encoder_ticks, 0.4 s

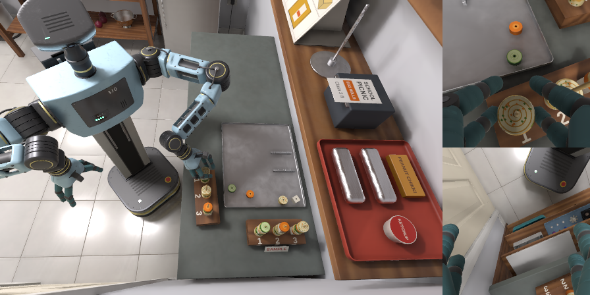R joints 143 70 -116 138 -61 94 133, 302 -220 273, 0 0 -100, -39 92 0, 112, tips 19 -66 131, 19 66 131, -19 66 131, -19 -66 131. L joints 98 36 -109 118 -128 92 28, 501 164 144, 55 34 -76, 53 -85 0, 26, tips 19 21 131, 19 -21 131, -19 -24 132, -19 24 132. Torso joints 736. Base. Camera 765 -105 1027, -31 38 -87, 68 73 8
3677,2842,723,3624,1357,3112,3556,112,19,-66,131,19,66,131,-19,66,131,-19,-66,131,3159,2454,805,3394,592,3098,2369,26,19,21,131,19,-21,131,-19,-24,132,-19,24,132,736,0,0,2048

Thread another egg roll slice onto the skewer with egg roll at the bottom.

3677,2842,723,3624,1357,3112,3556,112,19,-66,131,19,66,131,-19,66,131,-19,-66,131,3159,2454,804,3394,592,3098,2369,61,19,39,131,19,-39,131,-19,-7,123,-19,8,123,736,0,0,2048
